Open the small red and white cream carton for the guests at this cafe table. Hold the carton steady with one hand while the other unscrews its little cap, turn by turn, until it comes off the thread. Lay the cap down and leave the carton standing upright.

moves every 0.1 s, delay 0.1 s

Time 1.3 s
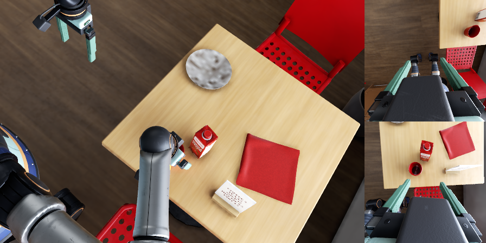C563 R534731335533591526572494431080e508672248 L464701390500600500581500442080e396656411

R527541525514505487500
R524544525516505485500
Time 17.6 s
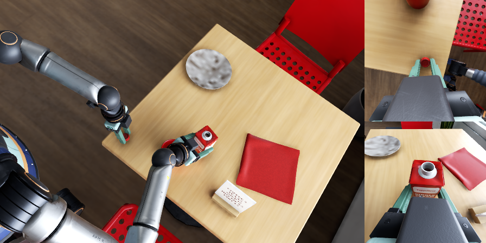C563 R562774364562559552564500423059e505730265 L498785366525597491465500406027e417710393

R499498500 L500497499
R495496497 L498492500
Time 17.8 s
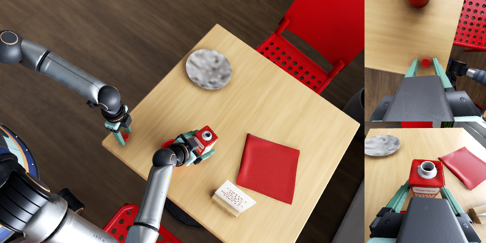C563 R562774364562559552564500423077e505730265 L498785366524597491465500406045e417710394

R491492492 L496484502e498487510
R482483485e502481479 L493469504
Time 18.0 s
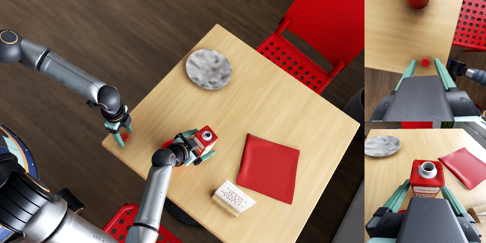C563 R561773363562559552564500423080e505729264 L498784366525597491465500406050e417709394

R474475479e503472473 L490456505
R470472476e503465471 L488450504
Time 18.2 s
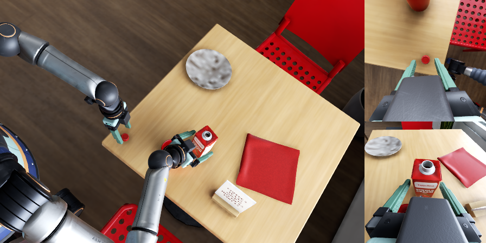C563 R557770360562559552564500423080e505726260 L496778366525597491465500406050e416704398

R470472476e504458474 L488451504
R473476478500500500500e506452480 L489456504
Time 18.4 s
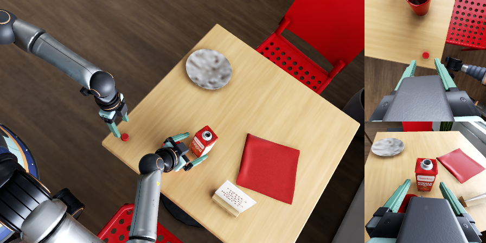C563 R551763355562559552564500423080e506718253 L494767367525596491465501406050e414698403

R477478481e509443489 L490462504
R484484488e515434504 L493474502
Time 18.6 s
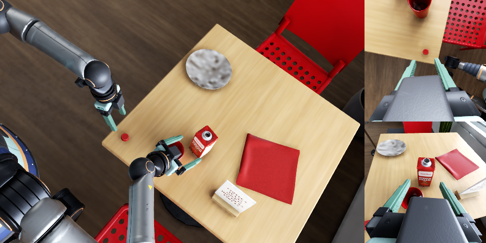C563 R545758349562559552564500423080e507708249 L491757368525596491465501406050e412693406

R489491494e517434517 L496484501
R496496497e509461514 L499493501
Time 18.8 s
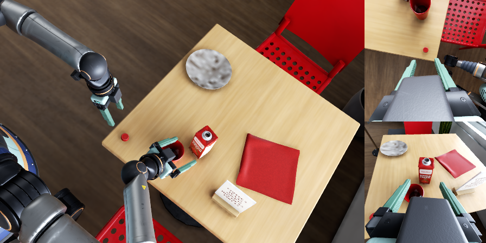C563 R541754346562559552564500423080e510694249 L489751369525597491465501406050e411689408

R498500500e503488505 L500498501
hold
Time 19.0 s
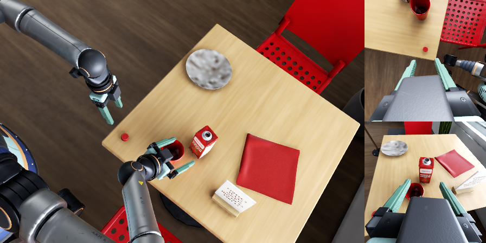C563 R540753346562559551564500423080e513684253 L489749369524597491465500406050e411688408

R500500500
hold
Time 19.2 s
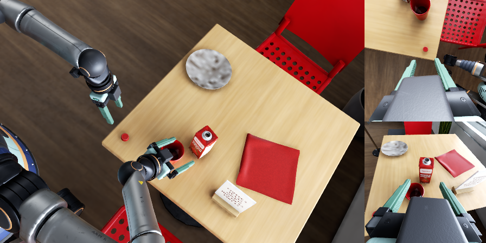C563 R540753346562559552563501423080e513684253 L489749369524597491465500406050e411688408

hold
hold
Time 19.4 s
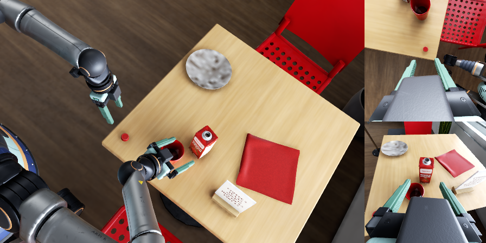C563 R540753346562559551563500423080e513684253 L489749369524597491465500406050e411688408

hold
hold
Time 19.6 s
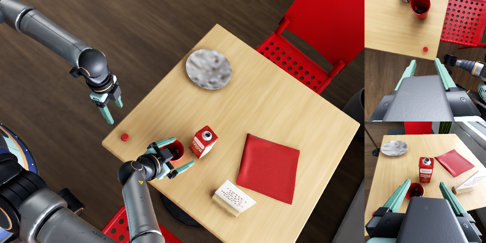C563 R540753346562559551563500423080e513684253 L489749369524597491465500406050e411688408

hold
hold
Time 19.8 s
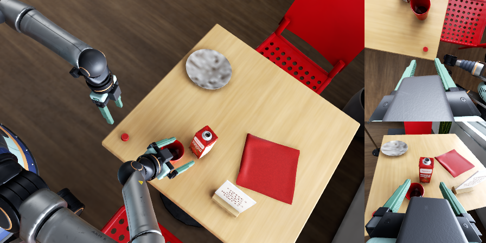C563 R540753346562559551563500423080e513684253 L489749369524597491465500406050e411688408

done
